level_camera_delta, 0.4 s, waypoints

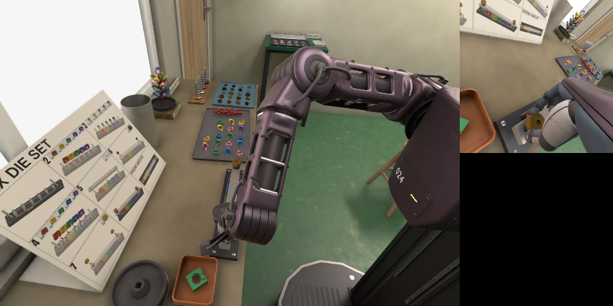R -2 499 316, -1 100 0, -36 0 93, 10, tips 6 22 104, 15 53 105, 6 37 54, -8 33 49, -18 33 44. Camera 568, 2 63 78, 100 -3 0

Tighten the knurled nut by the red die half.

R500500501500508500490t510532487i503472486m500501500r499502498l500501499
